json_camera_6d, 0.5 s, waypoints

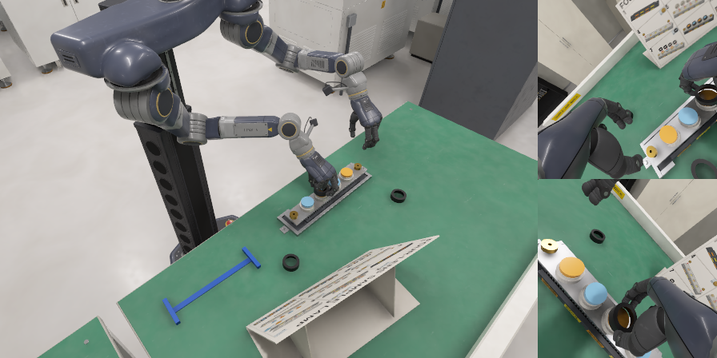R 168 27 1121, 2 71 71, 83 38 -41, 42, tips 15 19 124, 24 76 125, 6 76 125, -10 43 56, -22 42 51. L 295 -128 1131, 3 69 72, -52 -61 60, 51, tips 15 -14 124, 24 -80 125, 6 -80 125, -10 -40 66, -21 -39 60. Base. Camera 906, -3 -69 -72
{"right": {"position": [0.168, 0.027, 1.121], "rotation": [0.552, -0.598, 0.581, 0.833, 0.376, -0.406], "gripper": 0.042, "thumb": [0.015, 0.019, 0.124], "index": [0.024, 0.076, 0.125], "middle": [0.006, 0.076, 0.125], "ring": [-0.010, 0.043, 0.056], "little": [-0.022, 0.042, 0.051]}, "left": {"position": [0.295, -0.128, 1.131], "rotation": [-0.851, 0.396, -0.345, -0.524, -0.607, 0.597], "gripper": 0.051, "thumb": [0.015, -0.014, 0.124], "index": [0.024, -0.080, 0.125], "middle": [0.006, -0.080, 0.125], "ring": [-0.010, -0.040, 0.066], "little": [-0.021, -0.039, 0.060]}, "base": [0.000, 0.000, 0.000]}

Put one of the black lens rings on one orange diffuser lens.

{"right": {"position": [0.168, 0.030, 1.125], "rotation": [0.552, -0.599, 0.581, 0.834, 0.375, -0.406], "gripper": 0.027, "thumb": [0.018, 0.050, 0.115], "index": [0.022, 0.059, 0.122], "middle": [0.006, 0.061, 0.120], "ring": [-0.010, 0.043, 0.055], "little": [-0.021, 0.042, 0.051]}, "left": {"position": [0.295, -0.128, 1.132], "rotation": [-0.851, 0.396, -0.345, -0.524, -0.607, 0.597], "gripper": 0.051, "thumb": [0.015, -0.015, 0.124], "index": [0.024, -0.080, 0.125], "middle": [0.006, -0.080, 0.125], "ring": [-0.010, -0.040, 0.066], "little": [-0.021, -0.039, 0.060]}, "base": [0.000, 0.000, 0.000]}
